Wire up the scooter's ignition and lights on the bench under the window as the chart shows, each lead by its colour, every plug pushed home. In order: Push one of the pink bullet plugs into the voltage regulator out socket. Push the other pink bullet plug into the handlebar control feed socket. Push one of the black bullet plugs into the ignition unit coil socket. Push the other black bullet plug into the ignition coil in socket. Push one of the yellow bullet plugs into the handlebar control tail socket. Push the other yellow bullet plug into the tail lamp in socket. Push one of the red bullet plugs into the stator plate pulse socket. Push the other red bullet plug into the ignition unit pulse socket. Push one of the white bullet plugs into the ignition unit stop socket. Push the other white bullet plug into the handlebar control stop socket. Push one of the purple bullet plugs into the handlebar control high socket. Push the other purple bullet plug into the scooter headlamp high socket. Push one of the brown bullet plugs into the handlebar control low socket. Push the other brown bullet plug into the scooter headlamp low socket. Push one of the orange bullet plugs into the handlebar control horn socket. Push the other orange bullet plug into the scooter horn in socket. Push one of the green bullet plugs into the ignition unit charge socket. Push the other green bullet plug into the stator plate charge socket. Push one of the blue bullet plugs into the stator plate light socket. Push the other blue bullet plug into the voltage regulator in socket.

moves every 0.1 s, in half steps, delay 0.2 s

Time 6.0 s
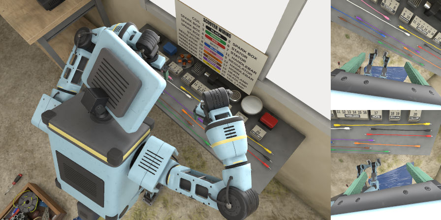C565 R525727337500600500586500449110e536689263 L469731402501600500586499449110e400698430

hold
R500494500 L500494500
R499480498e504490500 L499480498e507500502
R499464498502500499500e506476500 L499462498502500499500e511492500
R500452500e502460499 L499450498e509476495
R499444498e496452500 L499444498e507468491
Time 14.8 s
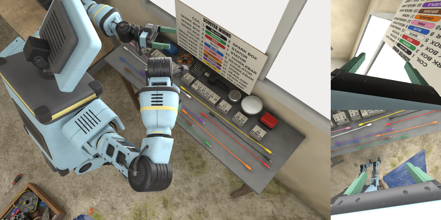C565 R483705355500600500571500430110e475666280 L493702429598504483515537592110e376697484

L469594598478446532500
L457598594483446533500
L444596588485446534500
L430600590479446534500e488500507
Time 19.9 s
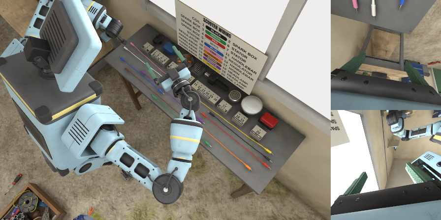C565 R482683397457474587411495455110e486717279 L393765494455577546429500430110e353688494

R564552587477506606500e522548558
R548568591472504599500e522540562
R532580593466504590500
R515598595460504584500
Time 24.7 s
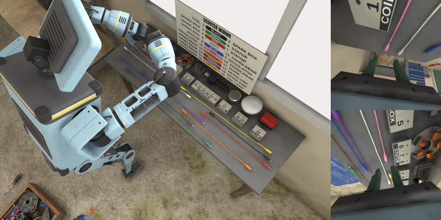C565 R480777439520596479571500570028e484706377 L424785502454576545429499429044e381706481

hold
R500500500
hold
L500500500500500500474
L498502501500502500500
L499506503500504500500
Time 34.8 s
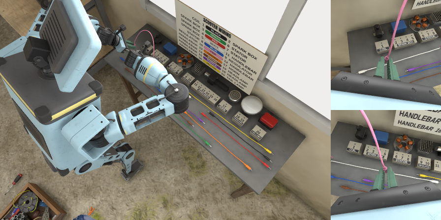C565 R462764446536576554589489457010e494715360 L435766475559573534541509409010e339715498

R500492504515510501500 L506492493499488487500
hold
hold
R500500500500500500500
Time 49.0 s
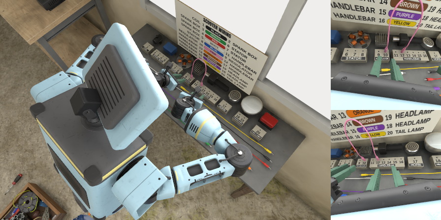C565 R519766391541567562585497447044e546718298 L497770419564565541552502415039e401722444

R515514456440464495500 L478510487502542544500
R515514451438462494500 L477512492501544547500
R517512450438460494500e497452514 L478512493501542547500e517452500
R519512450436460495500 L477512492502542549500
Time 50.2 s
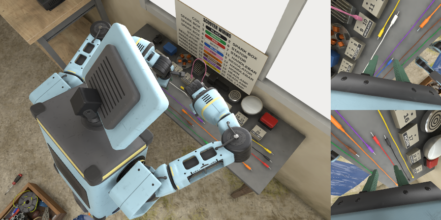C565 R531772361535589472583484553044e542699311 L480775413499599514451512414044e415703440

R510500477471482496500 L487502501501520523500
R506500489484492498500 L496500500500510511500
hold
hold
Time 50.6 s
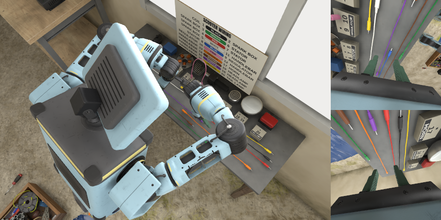C565 R534772355544578456572498569044e540698315 L477775413481597518434501425044e421702438

hold
B500499500
B500496500
R499500498500498500500 L500502500 B500492500
R501500497 B500487500
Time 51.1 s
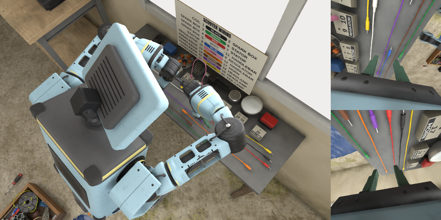C565 R535772354545577454571500570044e540699315 L477775413480596518432500426044e421702437

B500483500
B501479500
B501476501
B501472501
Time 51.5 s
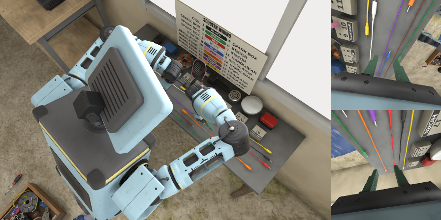C565 R539772350545576454571500571044e545698310 L481776409480596518432500426044e426702432

B500469500
B500467500
B500465501
B501464501
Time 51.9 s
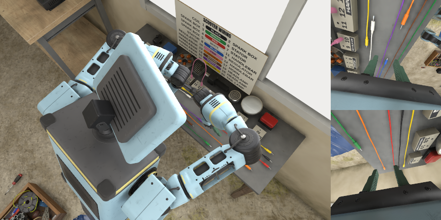C565 R546772343546576454571500571044e551698304 L488776402480596518433500426044e433702426

B501463500
B501462500
B501462501
B501462501
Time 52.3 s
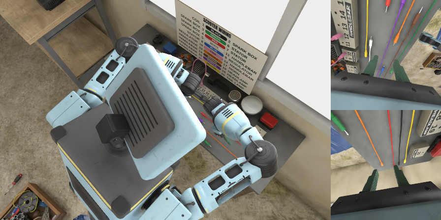C565 R558772332546577455571500571044e563698293 L499776391480596518433500426044e444702415

B500463500
B500465500
B501467501
B501469501
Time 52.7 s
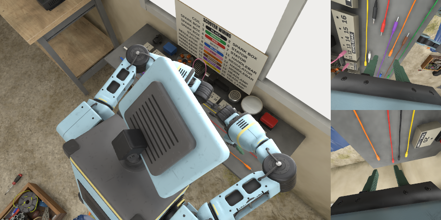C565 R571772319546577455571500571044e577699279 L513776378480596518433500426044e458702401

B501472500
B500476500
B500479500
B500483500
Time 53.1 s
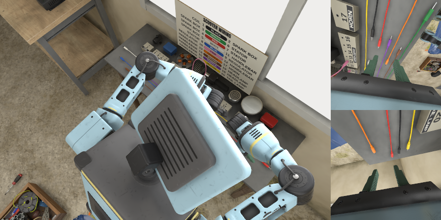C565 R580772310546577455570500571044e586698271 L522776369480596518433500426044e467702392

B500487500
B500491500
hold
hold
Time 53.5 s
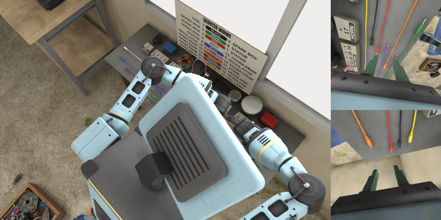C565 R585772306546577455570500571044e590698267 L527776364480596518433500426044e471702388

hold
hold
hold
hold
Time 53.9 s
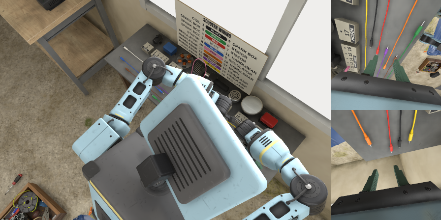C565 R585772305546577455570500571044e590698267 L527776364480596518433500426044e471702388

R501502502 L501500502
R504506505 L504502505
R513520512 L512508515
R523534521 L522514524
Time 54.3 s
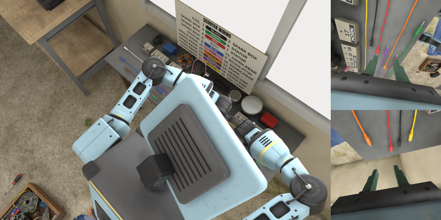C565 R585772306546577455570500571044e590699267 L527776364480596518433500426044e471703388

R531548531 L532518533
R534556538 L536522538
R533550535 L533520535
R525540527 L526514528503502501500
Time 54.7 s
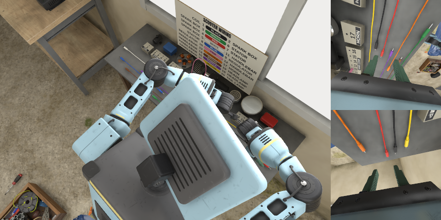C565 R591780311545576454571500571044e588706271 L532779370480596518433500426044e474706386

R515526518502500499500 L515508518
R507514508 L507504508
hold
R500500500500500500500
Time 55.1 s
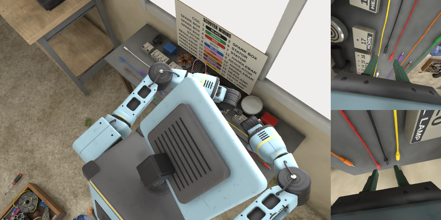C565 R595788316545577454571500570044e585710274 L537782375479596519432500426044e477708384

hold
hold
R506506498500500500474
R511512496500498500500
R511516496
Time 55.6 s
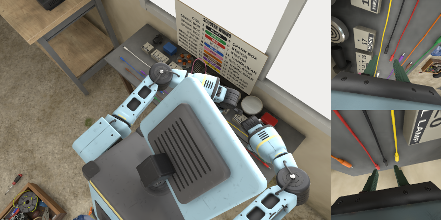C565 R596788316545577454571500570043e586711274 L537782375479596519432500426044e477708384

R504518499
R500518500
R500516500
R500514500
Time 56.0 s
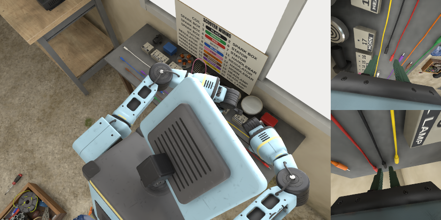C565 R597792315545577455570500571018e585713274 L537782375479596519432500426044e477708384

R500512500
hold
R500504500500500500483 L500502500
hold
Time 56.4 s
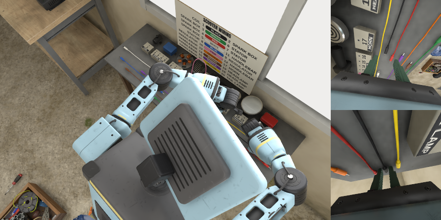C565 R597794315546577455570500571017e585714275 L537782375479596519432500426044e477707384

hold
hold
Re499494503
R500504500503500503500 L500502500501500502500
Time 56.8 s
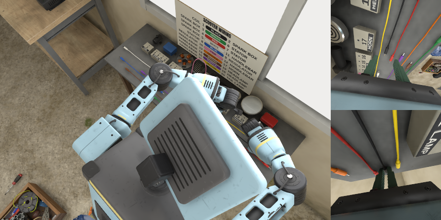C565 R597794315546576455570500571010e585714275 L537782375479596519432500426044e477708384

R500502500507500508500 L501506502505500507500
R500496500518500519500 L501516502515500518500
R498488501529500530500 L501526502526500528500e565512447
R498482501533500535500 L502530499533500535500
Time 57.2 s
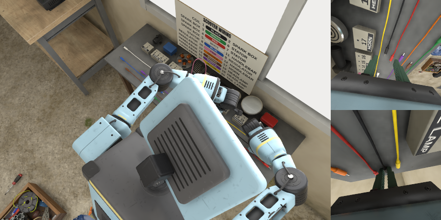C565 R597794315543580458570500571010e588712271 L537783375476595522432500426044e480709381

R499480503533500535500 L502526499533500535500
R499486503524502523500 L500518500522500524500
R501492502511502511500 L500508500511500511500
R499496503503500503500
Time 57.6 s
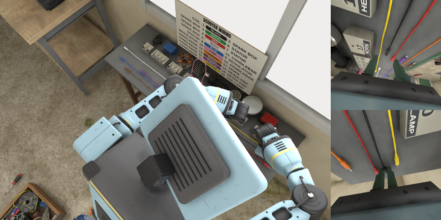C565 R597790316522595478570500571010e595709256 L537789375455579541433500426044e494715367

hold
R500500500500500500500
hold
hold
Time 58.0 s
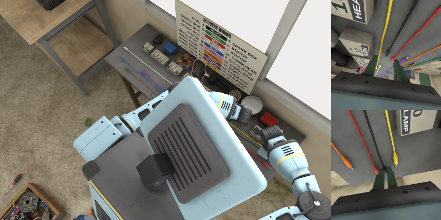C565 R596790316519596481571500571010e596709255 L537790375453577543433500426044e494715366

hold
L496506501501506502474
L494512502501510502500
L496518501500508500500
L498518501
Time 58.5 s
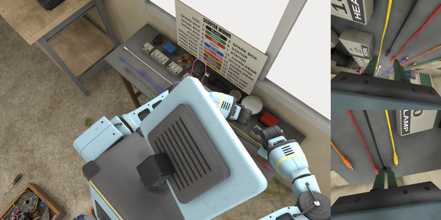C565 R596790316519596481571500571010e595709255 L537790375454576545430500428034e494715367

L498518501
L500516500
L502514499
L500512500
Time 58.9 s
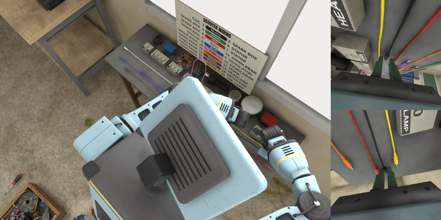C565 R596790316519596481571500571010e595709255 L536794375455577546429500430018e494718366

hold
L500506500500500500482
hold
hold
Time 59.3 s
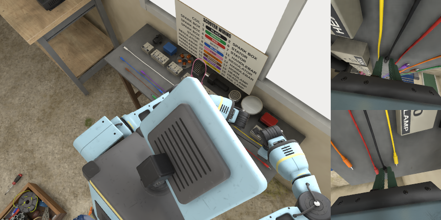C565 R596790316519596481571500571010e595709255 L537795375455577546429500430016e494719366

hold
L498506501
R497498499503502501500 L499502498499500498500
R493494498504504500500 L497496493500498494500
R481482495511510502500 L494476479498490484500
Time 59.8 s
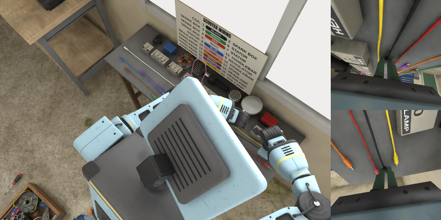C565 R596790316519596481571500571010e596709255 L537795375455576546429500430009e494718366

R465472492520518501500 L490454468496482474500e470452544
R451464495527528503500 L488442464496476463500e458442553
R444462505532532505500e511482461 L486442465496472457500
R441464529538538504500e506488476 L485452484493466449500
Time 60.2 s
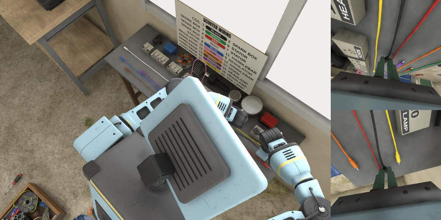C565 R591786315517598490578493563010e598707248 L535789370463583541436509424009e488710374

R437468554541542506500e500498496 L484462504494462445500
R436470568543544507500e497508510 L484468519494460440500
R436468574547544505500e493512522 L485472523493460438500
R436468574547546505500e492516529 L486472525492460436500
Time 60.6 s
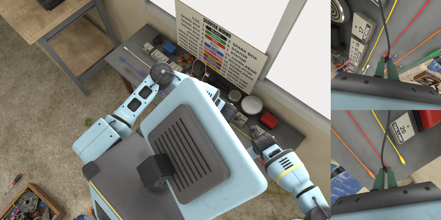C565 R578778323514598514592482534010e598706246 L532779368489594531465526410009e471703388

R436466574547546505500e488518541 L486468525495460438500
R440468573547546505500 L484470525495462438500
R440468573547546505500 L485468527495460438500
R440464573547546505500 L486464529493460438500
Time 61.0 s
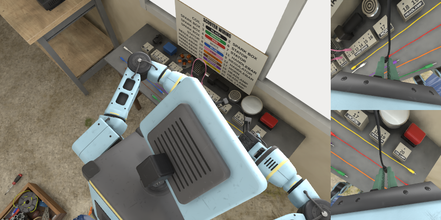C565 R565771338521589541598480494010e596710255 L529772373525592528506528404010e448704397

R441466568545544504500e458532574 L486466529494462440500
R448470561542540503500e455528571 L485468527495466444500
R458474551536534503500e457526562 L485472523496470452500
R473484530522522502500 L491484514498480468500
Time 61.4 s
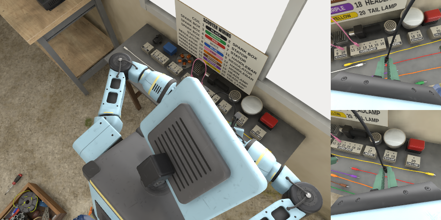C565 R553764352533575557592490462010e590716266 L526765379552578534539514409010e433708399

R489490515511512500500 L497492508501490485500
R498496505504504500500 L501496502
hold
hold
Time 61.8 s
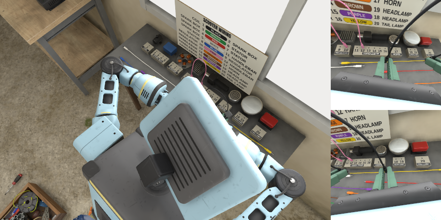C565 R547760360543564564583500444010e583720276 L524761382564564542555500416010e424713399

hold
B500501500
B500503500
B500505500
B500508500
